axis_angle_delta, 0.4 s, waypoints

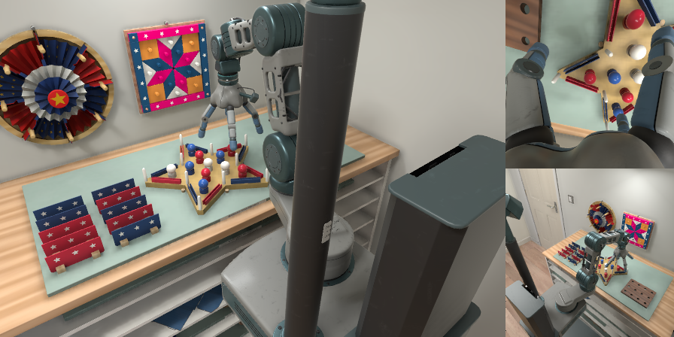R 559 -108 115, 0 0 -100, 49 87 0, 160, tips 0 -92 157, 116 0 145, 0 92 158, -119 0 143. Base. Camera -294 425 630, 68 -49 -55, -59 -81 -1

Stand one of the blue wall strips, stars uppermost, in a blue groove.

position: -0.7 1.8 0.0; rotation: 0.00 0.00 -1.00 2.5; gripper: 14.2; thumb: 0.0 1.3 0.0; index: 0.8 0.0 -0.7; middle: 0.0 -1.1 0.0; ring: -0.5 0.0 -0.5
base: 0.0 0.0 0.0
